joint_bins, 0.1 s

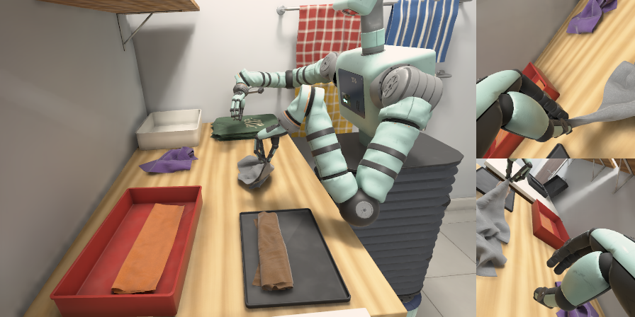R joints 37 71 -21 112 126 -58 -19, 485 -199 930, 9 37 -93, 41 83 37, 28, tips 12 19 104, 18 60 105, 4 60 105. L joints 33 26 -10 143 85 -150 90, 427 168 916, 9 -2 -100, -98 20 -9, 0, tips 11 -30 105, 15 -43 105, 4 -41 105. Torso joints 188. Base. Camera 527 884 1258, -3 -90 -43, -100 5 -5

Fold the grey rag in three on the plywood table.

126 124 126 125 126 128 125 90 128 128 128 128 128 128 128 128 128 122 126 127 125 114 140 114 0 128 128 128 128 128 128 128 128 128 133 128 128 128
